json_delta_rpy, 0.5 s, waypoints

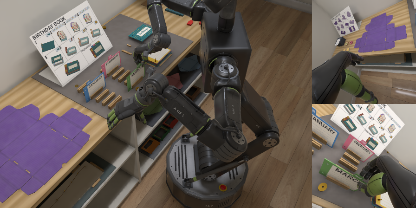R 393 -151 922, 9 -6 -99, 82 -56 11, 16, tips 15 32 124, 21 62 126, 3 62 125, -13 63 122, -27 64 109. L 402 391 1097, 0 -1 -100, -100 0 0, 96, tips 15 12 123, 21 -106 124, 4 -106 125, -13 -107 122, -28 -104 102. Base. Camera 274 1145 1990, 2 -69 -73, -100 -2 -2

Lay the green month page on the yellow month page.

{"right": {"position": {"x": -0.4, "y": 0.1, "z": -21.4}, "rotation": {"roll": 0.0, "pitch": 0.1, "yaw": 0.0}, "thumb": {"thumb_x": -0.7, "thumb_y": -0.6, "thumb_z": 0.0}, "index": {"index_x": 0.0, "index_y": 0.2, "index_z": 0.0}, "middle": {"middle_x": 0.0, "middle_y": 0.1, "middle_z": 0.1}, "little": {"little_x": 0.0, "little_y": 0.1, "little_z": 0.0}}, "left": {"position": {"x": -0.2, "y": -0.6, "z": 0.4}, "rotation": {"roll": 0.1, "pitch": 0.0, "yaw": 0.0}}, "base": {"forward": 0.0, "left": 0.2, "turn_left": 0.0}}
